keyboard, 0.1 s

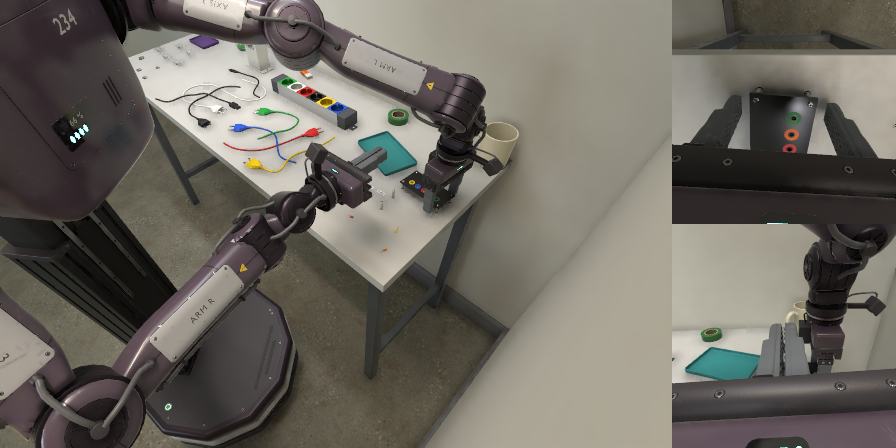R 61 424 521, 75 0 66, 66 -8 -75, 2. L 216 591 564, 0 100 0, -77 0 -64, 80. Camera 1416, -4 77 64, 100 5 0

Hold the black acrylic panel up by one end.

L> f1
